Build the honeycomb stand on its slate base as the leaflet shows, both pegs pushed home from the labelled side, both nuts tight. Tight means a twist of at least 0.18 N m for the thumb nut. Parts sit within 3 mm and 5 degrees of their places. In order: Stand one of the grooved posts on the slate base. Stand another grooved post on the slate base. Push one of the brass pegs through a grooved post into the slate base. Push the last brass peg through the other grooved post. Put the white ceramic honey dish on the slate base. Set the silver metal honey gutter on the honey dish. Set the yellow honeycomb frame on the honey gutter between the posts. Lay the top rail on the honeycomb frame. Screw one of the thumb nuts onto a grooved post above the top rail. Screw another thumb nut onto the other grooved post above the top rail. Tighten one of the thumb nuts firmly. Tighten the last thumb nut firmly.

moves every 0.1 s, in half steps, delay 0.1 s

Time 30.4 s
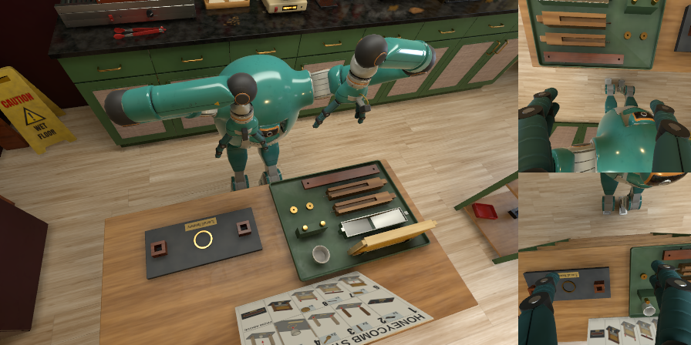C558 R495656371500600500597500525126t500425646i512574647m488574647e423616369 L570643392500600500403500475126t500575645i512426647m488426647e629612430

hold
R499494502e503504492 L499494502e501504491
R500480503e508508481 L500480503498500499500e503504475
R500462503498500499500e512500476 L500462503e502496470
R499448502e514490480 L499448504498500499500e498484472
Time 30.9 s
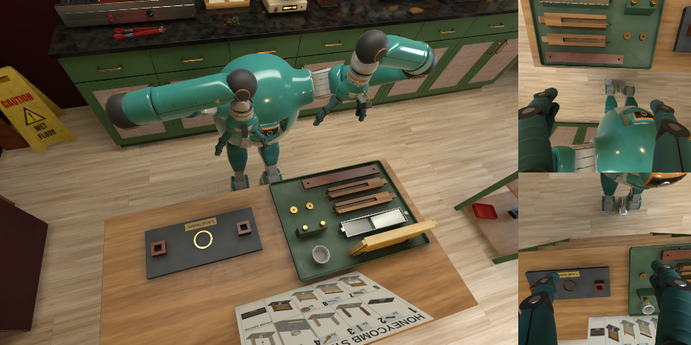C558 R495653371500600500597500525126t500425646i512574647m488574647e424617368 L570640393501600499403500475126t500575645i512426647m488426647e629613428

R498442503497500500500e514480488 L499442504498500499500e493476478
R499448504e511476495 L498448503e493472485
R500454503e508470503 L498454503500500500500e493464500
R500458500500500500500e505470506 L499458502e494460513
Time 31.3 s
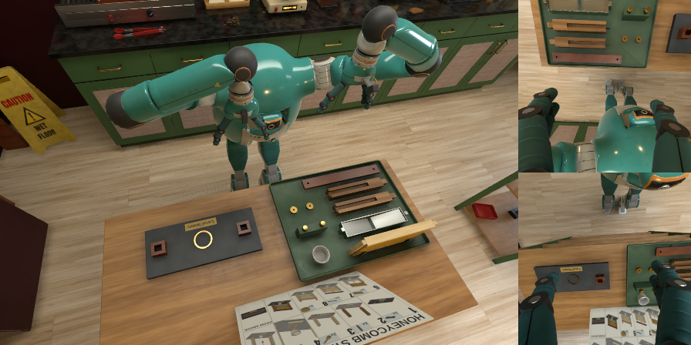C558 R495641372500600498597500526126t500425646i512574647m488574647e426613365 L570628394501600498403500475126t500575645i512426647m488426647e628608423

R500464500e504476508 L500464500e494462515
R500468500e505482506 L501468498e492464514
R501474496502500501500e507488507 L502474494e492470514
R503492492504500501500e507500507 L502490490504500501500e494478515
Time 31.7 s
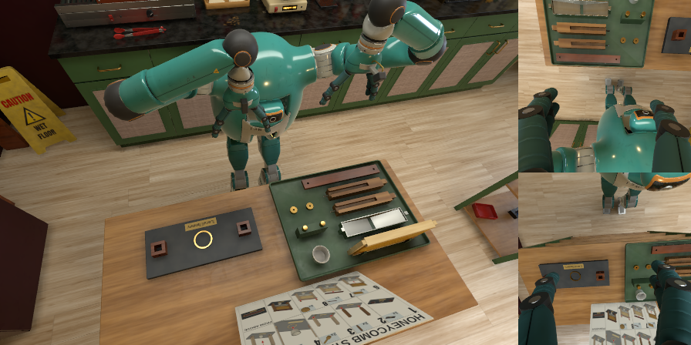C558 R495633372500600498597500525126t500425646i512574647m488574647e427608367 L570620394501600498403500475126t500575645i512426647m488426647e627599426

R503506492e506510502 L502504490
Re503514495
R500506497502500501500
hold
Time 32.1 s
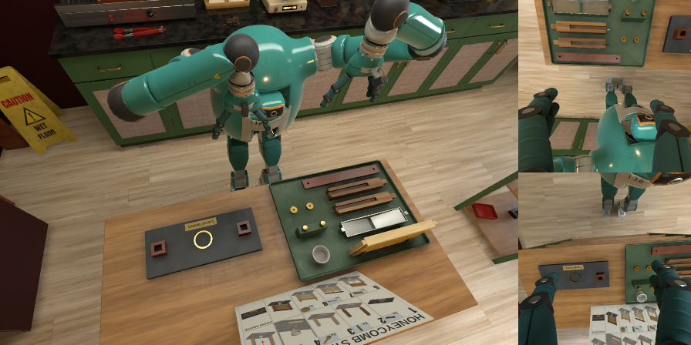C558 R495634370500600501597500525126t500425646i512574647m488574647e429609367 L570621392500600501403500475126t500575645i512426647m488426647e626597428

hold
B500499499
B500495494
B499490486
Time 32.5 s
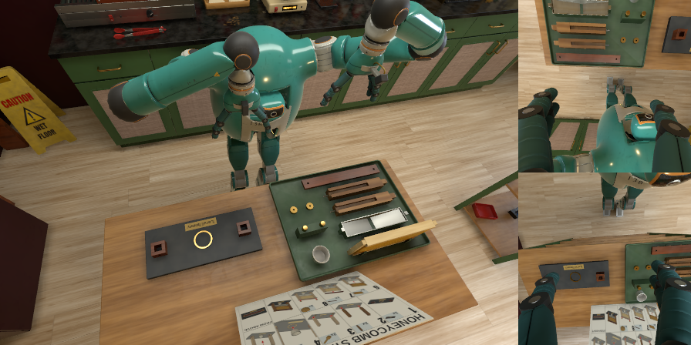C558 R495633371500600501597500525126t500425646i512574647m488574647e429609367 L570620392500600500403500475126t500575645i512426647m488426647e626597428

B499484477
B499478470
B499473465
B498469460
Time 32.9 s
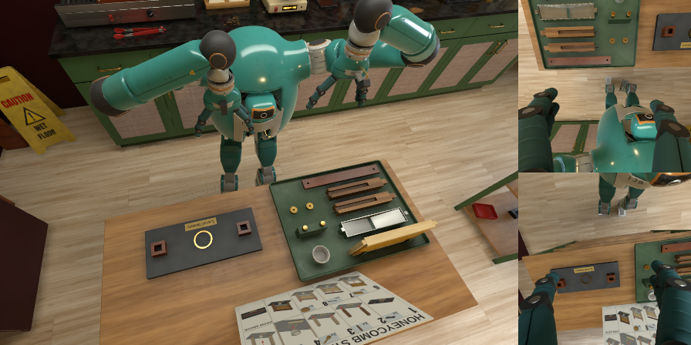C558 R481633370500600501598500518126t500425646i512574647m488574647e417609371 L557620387500600500402500482126t500575645i512426647m488426647e617597419

B497467455
B497465452
B497464451
B498464451
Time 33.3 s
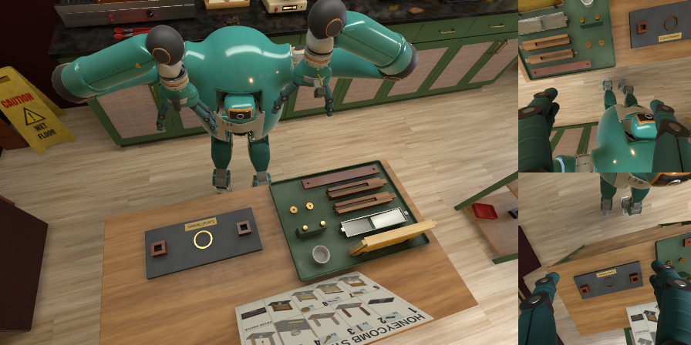C558 R454633373500600501600500505126t500425646i512574647m488574647e392609381 L532620379500600500400500496126t500575645i512426647m488426647e597597403

B498465453
B498467455
B498470459
B498474464
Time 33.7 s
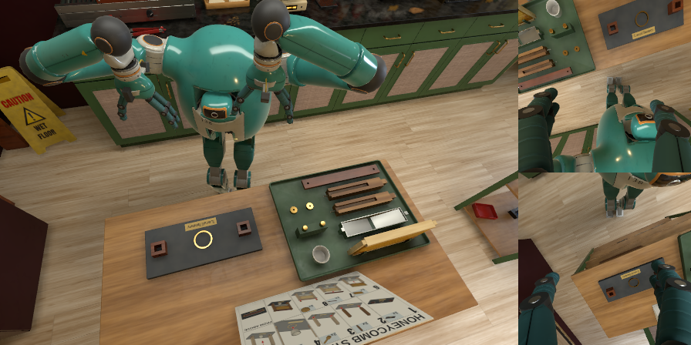C558 R427633379500600501600500491126t500425646i512574647m488574647e366609396 L505620373501600500400501510126t500575645i512426647m488426647e573597389

B498479471
B499484478
B500489485
hold
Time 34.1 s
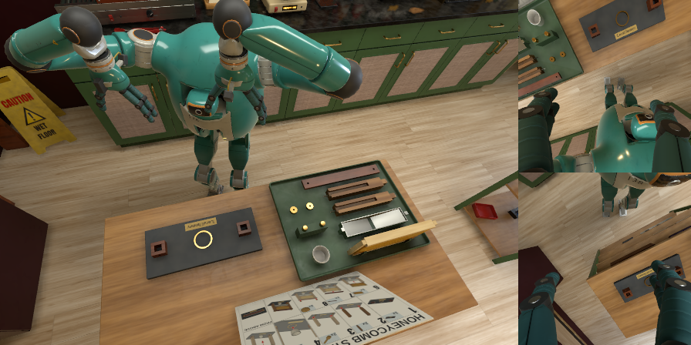C558 R412633384500600501598500483126t500425646i512574647m488574647e352609408 L490620373501600500402501518126t500575645i512426647m488426647e556597382

hold
hold
hold
hold
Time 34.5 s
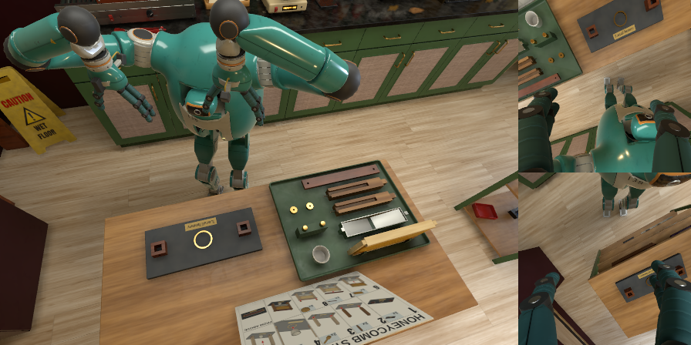C558 R412633385500600501598500482126t500425646i512574647m488574647e350609409 L489620373500600500402500518126t500575645i512426647m488426647e554597381

hold
hold
hold
R486500502e487492518 L514508500501494498500t500497500i500503500m500503500e516496511
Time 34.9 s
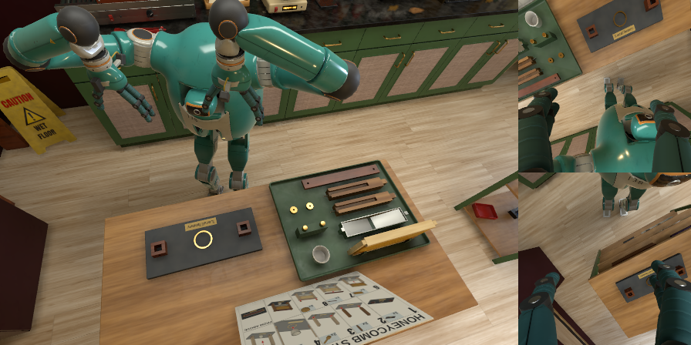C558 R412633385500600501598500482126t500425646i512574647m488574647e350609409 L489620373500600500402500518126t500575645i512426647m488426647e554597381

R467500506e472484539 L532520500501486496500t500489500i500511500m500511500e536490525
R440498512e457476565 L555532502500476493500t500488500i500512500m500512500e556490546
R418500516e448476585 L577546502500466493500t500490500i500511500m500511500e570494557
R401498519e445476603 L594556502501458491500t500492500i500511500m500511500e578512559
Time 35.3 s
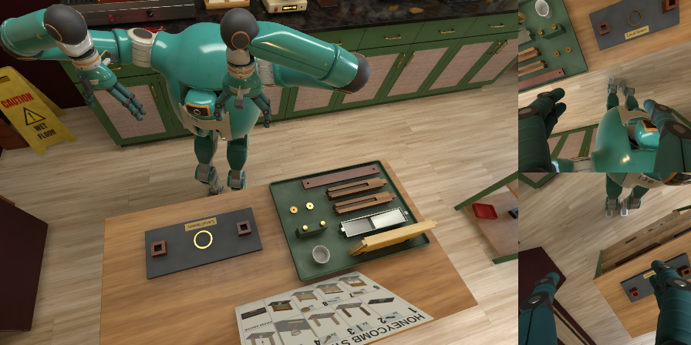C558 R402633386500600501598500482126t500425646i512574647m488574647e345606417 L498625373504600501400504505109t500564646i512437647m488437647e561596386

R390500521e448496598 L604566502501454488500t500494500i500511500m500511500e576530556
R394498519e457512582 L608566502499452487500t500494500i500511500m500511500e571534559
R408500516e470514564 L608566502499452484500t500494500i500511500m500511500
R433500512 L608566502499452484500t500493500i500511500m500511500
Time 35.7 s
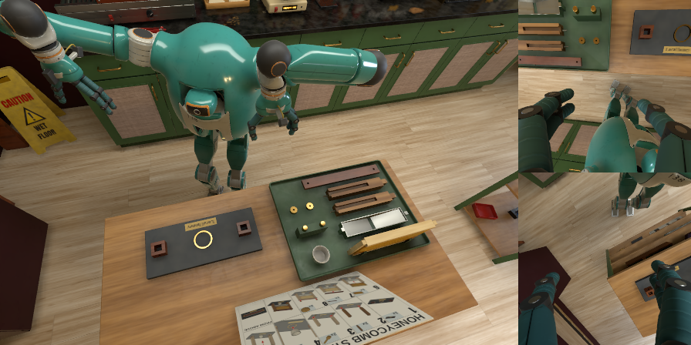C558 R380633390501600500598499482126t500425646i512574647m488574647e333605437 L520639373512599503405512471088t500556646i512450647m488450647e577600399

R455500508 L609568501496452485500t500492500i500511500m500511500
R479498502 L609566501493452485500t500491500i500512500m500512500
R494500501 L608566502493452485500t500491500i500510500m500510500
L608566502494452484500t500491500i500505500m500505500
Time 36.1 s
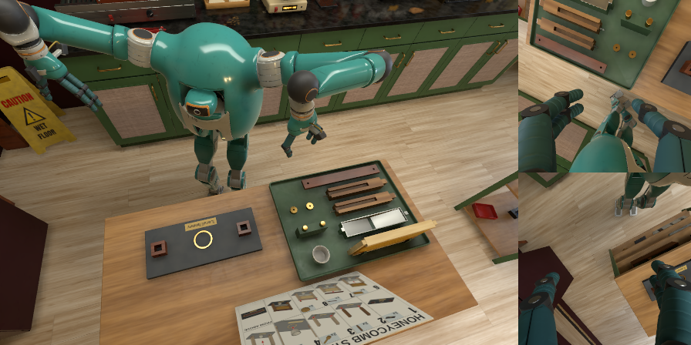C558 R372633392501600500598499482126t500425646i512574647m488574647e330607445 L544654373520598506423520439066t500547646i512464647m488464647e589609414

R500500500 L607566501493454483500t500492500i500503500m500503500
L607566501490454483500t500498500
L608566502488454482500t500493498i500508498m500508498
L608566502488456482500t500496500i500501500m500501500
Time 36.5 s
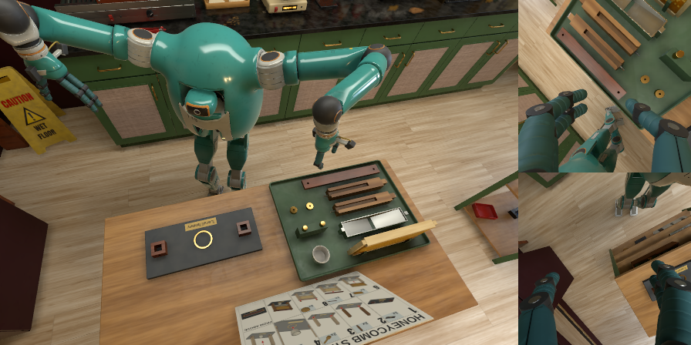C558 R372633392501600500598500482126t500425646i512574647m488574647e330607445 L567668374529595509452523416054t500539646i512468647m488468647e595613427

L609568501487456484500t500495500
L607568501485456482500t500492499i500504499m500504499
L607568501484456481500t500498500i500499500m500499500
L605568500482456480500e503506507
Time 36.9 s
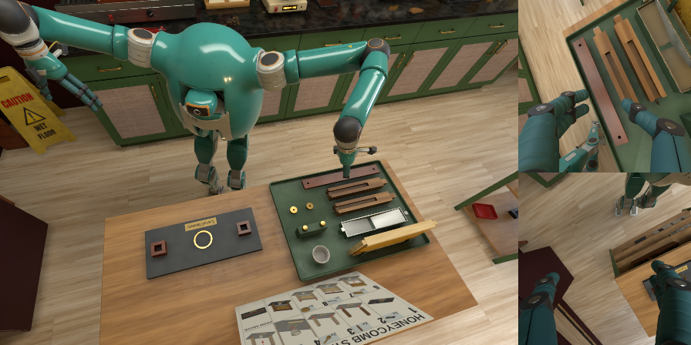C558 R372633392500600500598500482126t500425646i512574647m488574647e330607445 L591683375538592512485519403042t500531645i512472646m488472646e596613436

L605568500481456482500
L596564499483462483500
L583558500484468484500i500499500m500499500
L558542497486476488500
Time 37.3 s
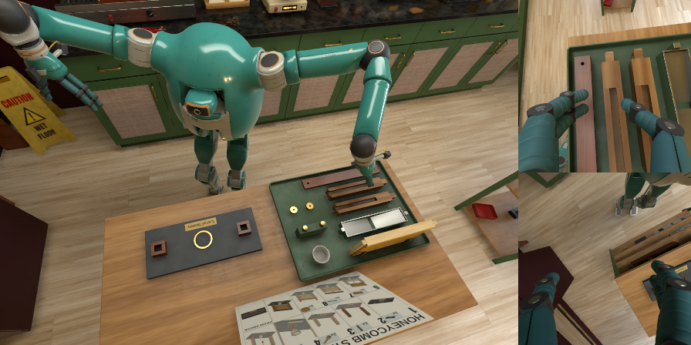C558 R372633392500600500598500482126t500425646i512574647m488574647e331606445 L613697375545588514517507402046t500532646i512469647m488469647e596614436

L538528498490484493500
L519514497495492497500
hold
hold
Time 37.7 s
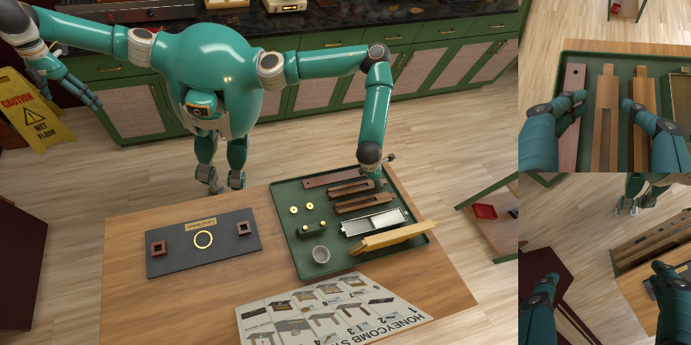C558 R372633392500600501598500482126t500425646i512574647m488574647e330606445 L620702375548587514527501404046t500532646i512469647m488469647e596615433

hold
L500504497
L501512496
L501520496
L500526497499500502500
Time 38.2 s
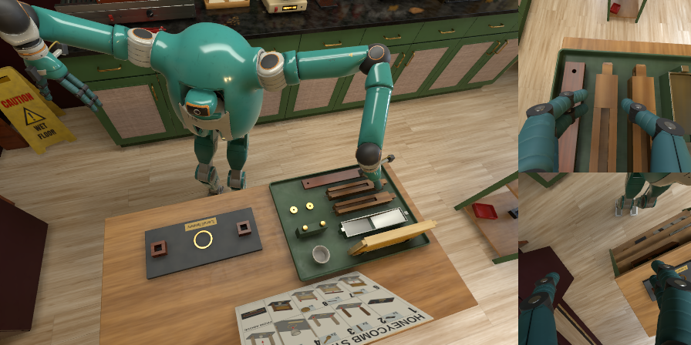C558 R372633392500600501598500482126t500425646i512574647m488574647e331606445 L620703374548587514527500404046t500532646i512469647m488469647e596615432

L498528499
L500528500
L500522500
L500514500
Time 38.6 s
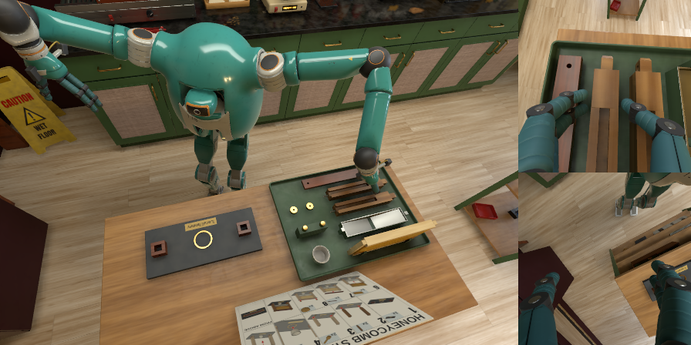C558 R372633392500600501598500482126t500425646i512574647m488574647e331606445 L620709374547587513527500404046t500532646i512469647m488469647e596616429

L500506500
hold
hold
Lt500496500i500504500m500504500
Lt500488500i500512500m500512500
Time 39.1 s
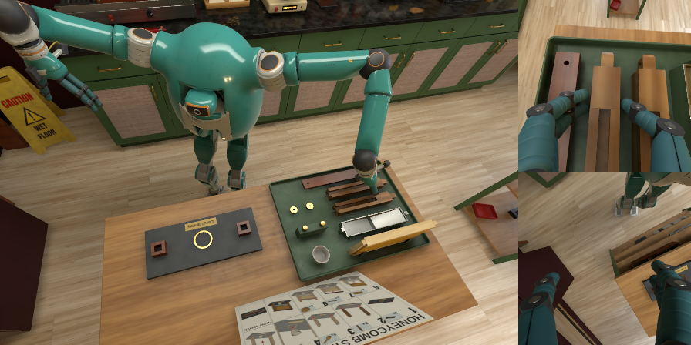C558 R372633392500600501598500482126t500425646i512574647m488574647e331606445 L620711374547587513527500404046t500532646i512469647m488469647e596616428

Lt500488500i500512500m500512500
Lt500497500i500501500m500501500
Lt500488495i500508497m500508497
Lt500476489i500517493m500517493
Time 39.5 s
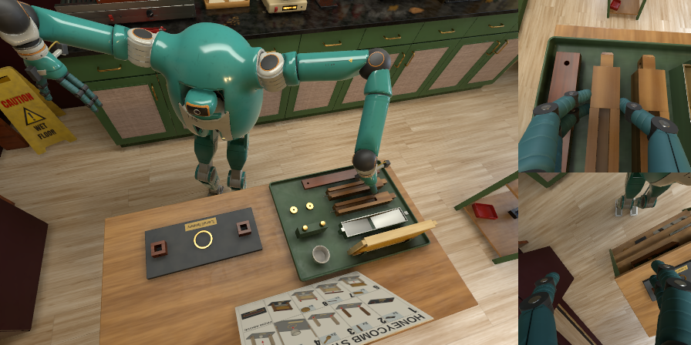C558 R372633392500600501598500482126t500425646i512574647m488574647e331606445 L620711374547587513527500404036t500527647i512474648m488474648e596616428

Lt500468484i500525490m500525490
L500500500t500470486i500524491
Lt500469486i500526491m500526491
hold
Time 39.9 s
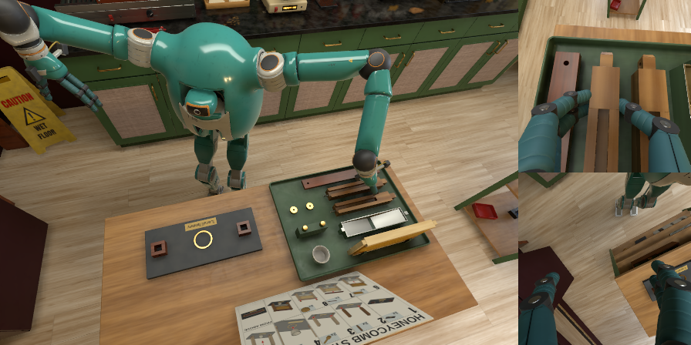C558 R372633392500600501598500482126t500425646i512574647m488574647e331606445 L620711374547587513527500404033t500525645i512474646m488474646e596616427

hold
L500492500
L500480500
L500466500
L497454500
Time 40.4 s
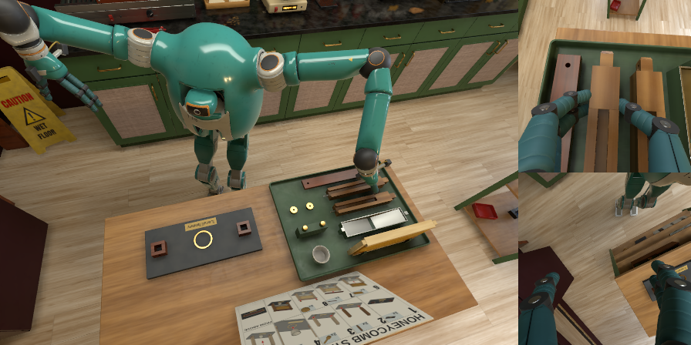C558 R372633392500600501598500482126t500425646i512574647m488574647e331606445 L620708374547587513527500404033t500525645i512474646m488474647e596616428

L494444498
L488440496500500503500
L470444491499500509500
L447452482495500514500e502504511
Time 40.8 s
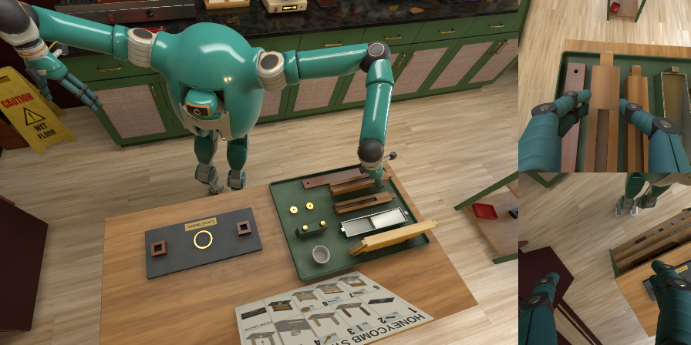C558 R372633392500600501598500482126t500425646i512574647m488574647e331606445 L618696373546588513527500404033t500525645i512474646m488474647e596614433

L420458471495500518500
L400464464493500524500
L390468462493500527500
L385470461492500529500
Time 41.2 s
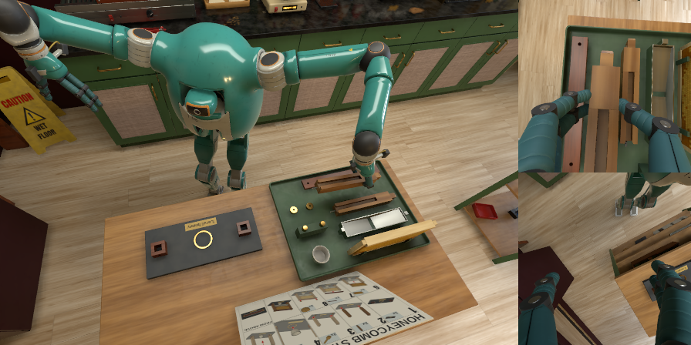C558 R372633392500600501598500482126t500425646i512574647m488574647e331606445 L600688367533594509527500404033t500525645i512474646m488474647e596614434

L384470460494500530500
L385470461494500530500
L384472460492500529500
L382472459492500529500
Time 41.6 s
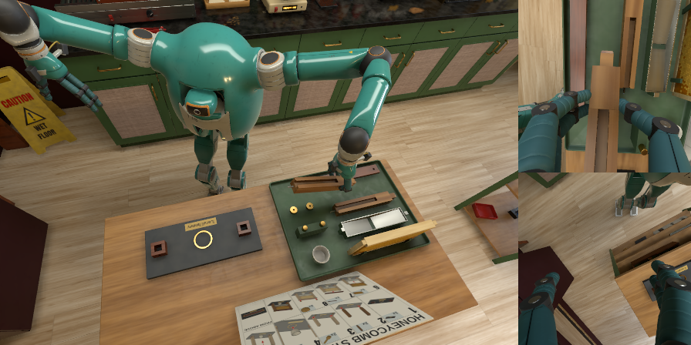C558 R372633392500600501598500482126t500425646i512574647m488574647e331606445 L574682359513599504527501404033t500525645i512474646m488474647e595614427

L385476459492500529500
L383480457491500530500
L384486456491500530500
L384490456492500529500e476496447
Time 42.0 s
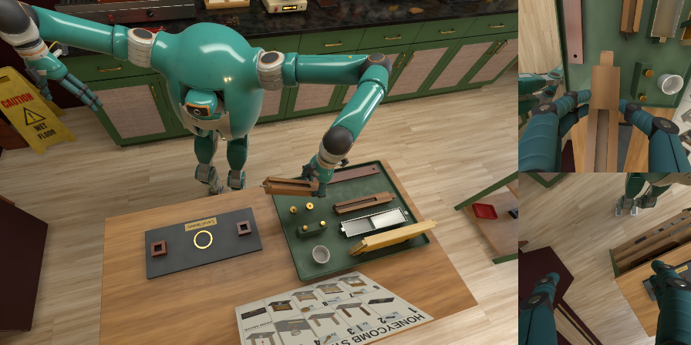C558 R372633392500600501598500482126t500425646i512574647m488574647e331606445 L549677350492600498527500404033t500525645i512474646m488474647e592614417

L384492456492500529500m500527489e473494444
L384492453491500530500e472496446
L384496453492500529500
L384496453492500529500
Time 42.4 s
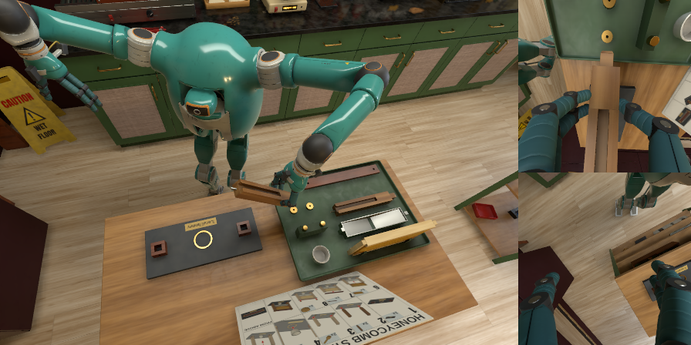C558 R372633392500600501598500482126t500425646i512574647m488574647e331606445 L523676340472596493526501404033t500525645i512474646m488474647e587613405

L384494453491500530500
L386494454491500530500
L384498456491500530500e457514443
L382502456491500530500e452516442
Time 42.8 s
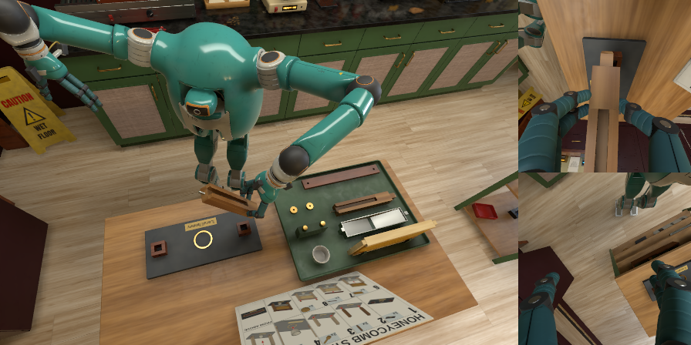C558 R372633392500600501598500482126t500425646i512574647m488574647e331606445 L497675331453587489526502403033t500525645i512474646m488474646e579615392

L382508456491500528500e451522444
L383512457491500528500e447530446
L383518457491500530500e445538447
L382520459491500530500
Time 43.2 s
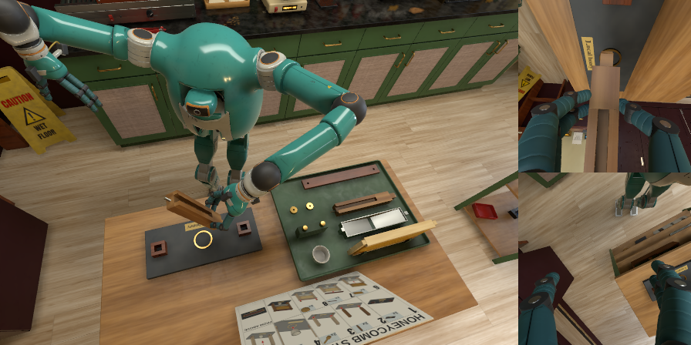C558 R372633392500600500598500482126t500425646i512574647m488574647e331607445 L471676322436575485525502403033t500525645i512474646m488474646e568620380

L384528460491500528500
L384520460489498529500
L393520464491498528500
L407520469493500524500
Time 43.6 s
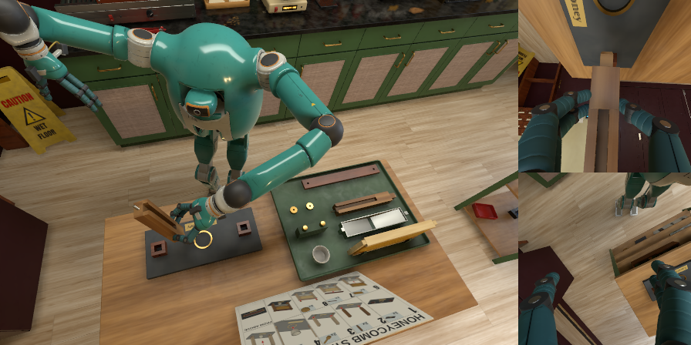C558 R372633391500600500598500482126t500425646i512574647m488574647e330607444 L446681314422559481525502403033t500525645i512474646m488474646e554630369

L432514475493500517500
L457510482495498511500
L480502491
hold
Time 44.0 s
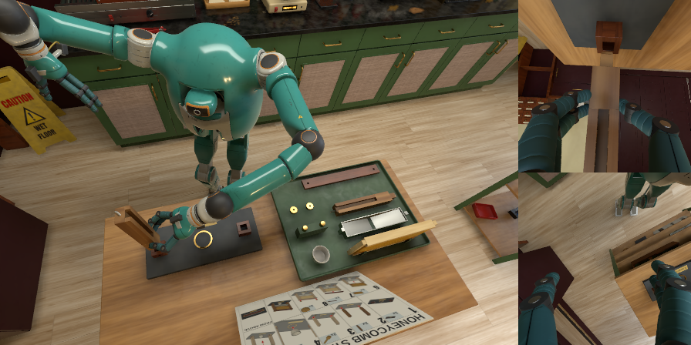C558 R372633391500600501598500482126t500425646i512574647m488574647e330607444 L432683309416550479525501403033t500525645i512474646m488474646e543640364

hold
hold
L503504500
L503508500500500503500
L503512500
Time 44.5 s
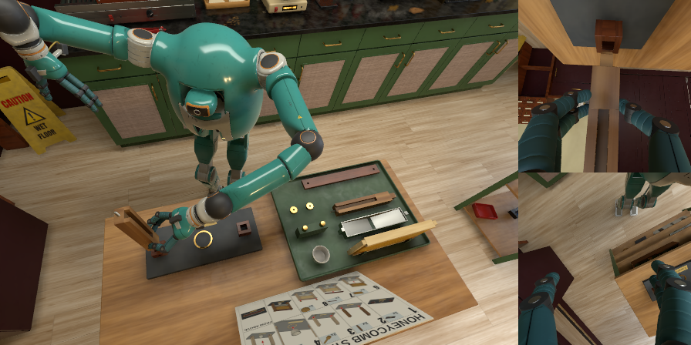C558 R372633392500600501598500482126t500425646i512574647m488574647e330607445 L432683309416550478525501403033t500525645i512474646m488474646e542641364

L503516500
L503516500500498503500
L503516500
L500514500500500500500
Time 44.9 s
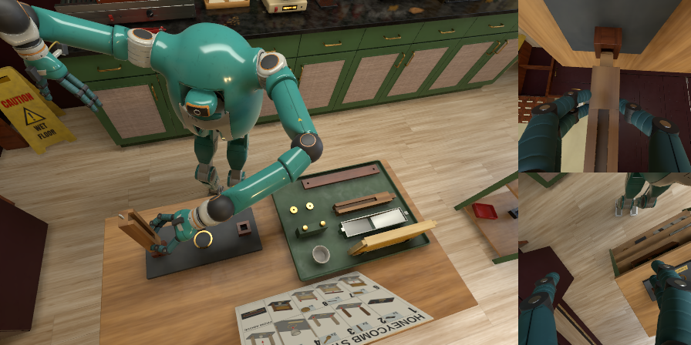C558 R372633392500600501598500482126t500425646i512574647m488574647e330607445 L433687309415548478526502403033t500525645i512474646m488475646e543644365

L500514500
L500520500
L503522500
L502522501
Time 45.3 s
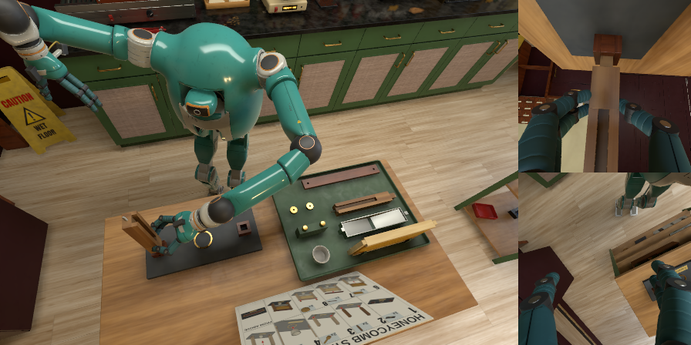C558 R372633392500600501598500482126t500425646i512574647m488574647e330607445 L433690309415548478526502403033t500525645i512474646m488475646e542646365

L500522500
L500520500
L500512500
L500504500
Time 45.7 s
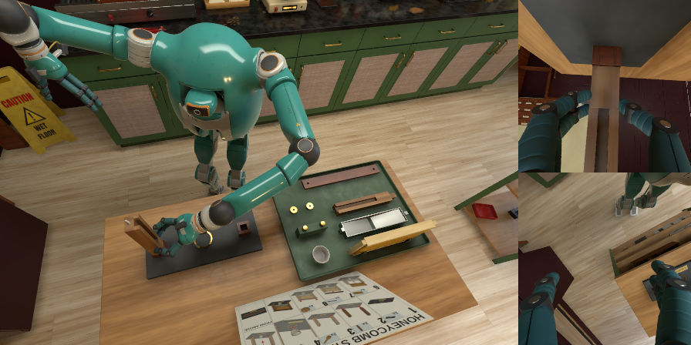C558 R372633392500600501598500482126t500425646i512574647m488574647e330607445 L433695309415548478526502403033t500525645i512474646m488475646e542650365

L500502500
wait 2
Lt500477491i500520493m500521493
Lt500492498i500507498m500507498
Lt500501500i500499500m500499500
Lt500502500i500498500m500498500
Lt500503500i500497500m500497500
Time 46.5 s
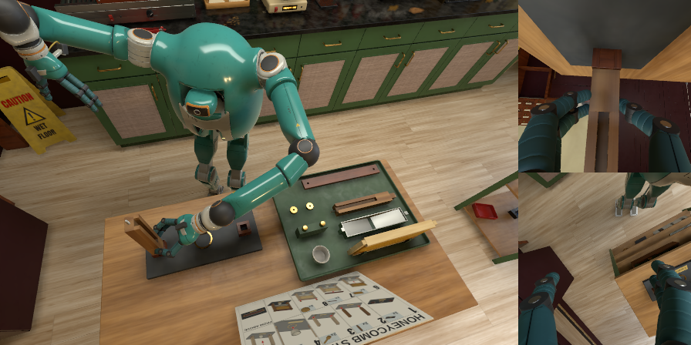C558 R372633392500600501598500482126t500425646i512574647m488574647e330607444 L433695309415548478526502403036t500526645i512473646m488474646e542650365

Lt500503500i500496500m500496500
Lt500506500i500495500m500495500
hold
hold
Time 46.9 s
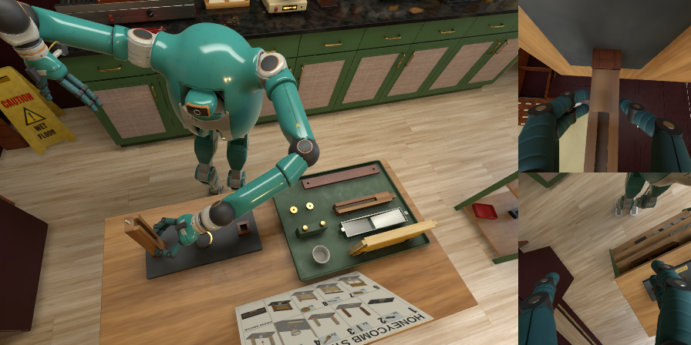C558 R372633392500600501598500482126t500425646i512574647m488574647e330607444 L433695309415548478526502403044t500531645i512469646m488469647e542650365

hold
hold
L506496502
L515490503
L527480507
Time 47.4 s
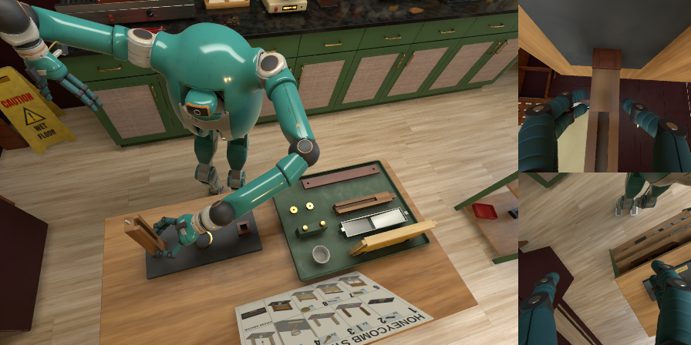C558 R372633392500600501598500482126t500425646i512574647m488574647e330607445 L433695309415548478526502403049t500534645i512467646m488467646e542650365

L538472512501500498500
L555466519502500494500
L569462524502500490500
L585460532505500482500
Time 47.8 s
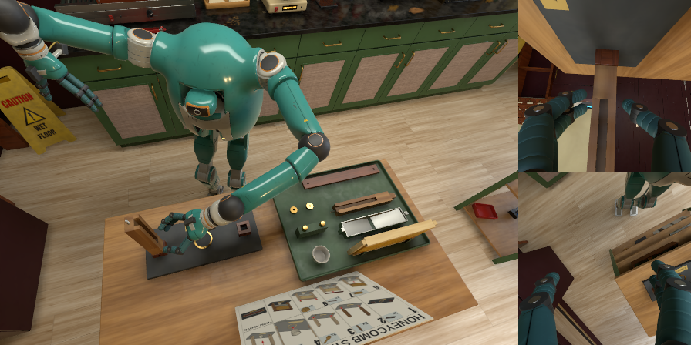C558 R372633392500600501598500482126t500425646i512574647m488574647e330607445 L442689311416550478526502404049t500534645i512467646m488467646e550644367

L595456539507502476500
L604454543509502470500
L607454546510500468500
L612454546511500466500
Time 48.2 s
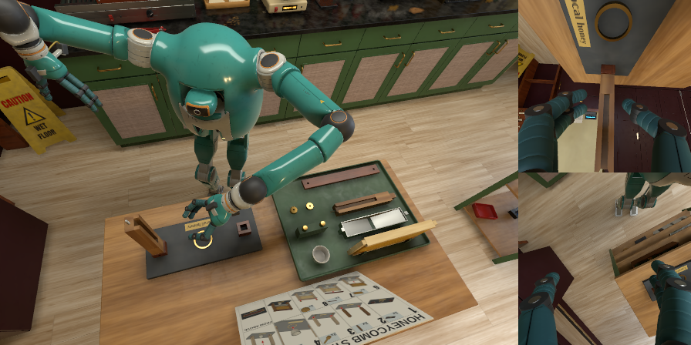C558 R372633392501600501598500482126t500425646i512574647m488574647e330607445 L462681319426564481526501404050t500534645i512467646m488467646e564628375

L612454546510502465500
L610456545510502465500
L611462544510500465500
L615472539511500464500
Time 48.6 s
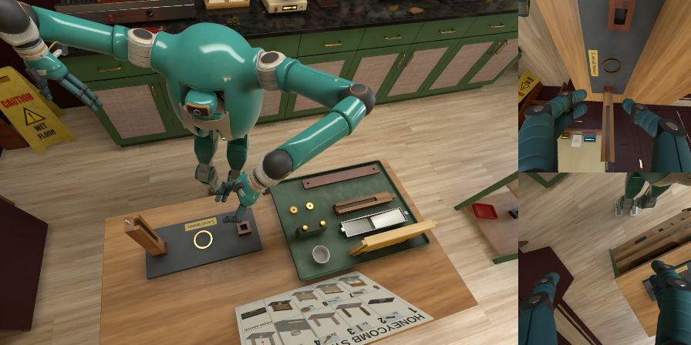C558 R372633392501600501598500482126t500425646i512574647m488574647e330607445 L486671329443581485527501404050t500534645i512467646m488467646e575616387

L616484533512502465500
L620498528511502466500
L622506524510500465500e524488539
L623512523510500465500
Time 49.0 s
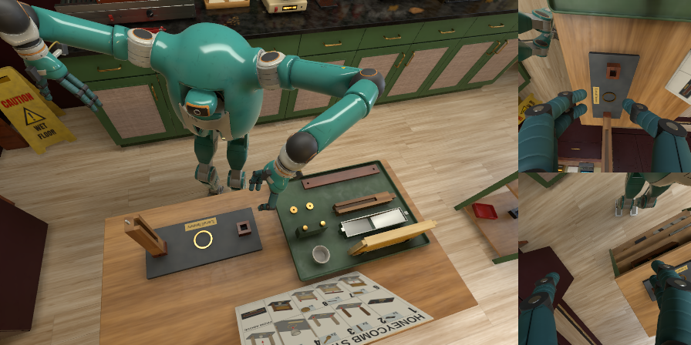C558 R372633392501600501598500482126t500425646i512574647m488574647e330607445 L511668336465593491527501404050t500534645i512467646m488467646e582613398

L623512523510500465500
L623516523511500464500
L624514521511500464500
L624514521511500466500
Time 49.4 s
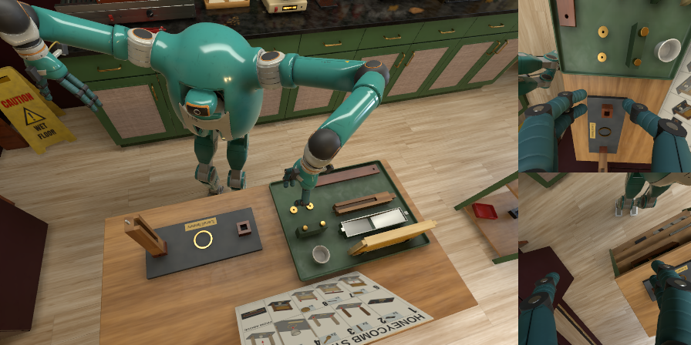C558 R372633392500600501598500482126t500425646i512574647m488574647e331607445 L538671342490599497527500404050t500534645i512467646m488467646e587612405

L622514522511502466500
L622516522510502465500
L622520522510500465500
L619528522510500465500
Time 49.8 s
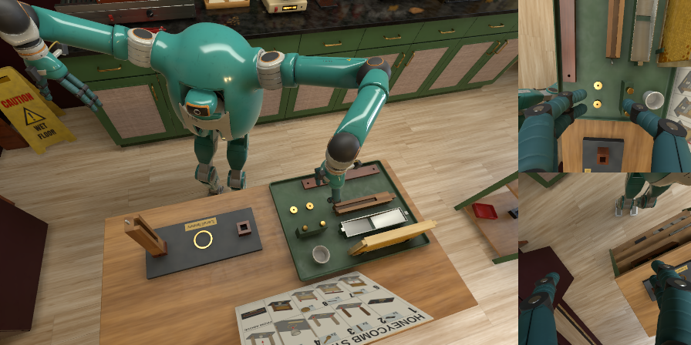C558 R372633392500600501598500482126t500425646i512574647m488574647e331607445 L565674346514599505527501404050t500534645i512467646m488467646e590613411

L614536521510500465500
L610548521508500464500
L608560520508500464500
L604568519510500465500
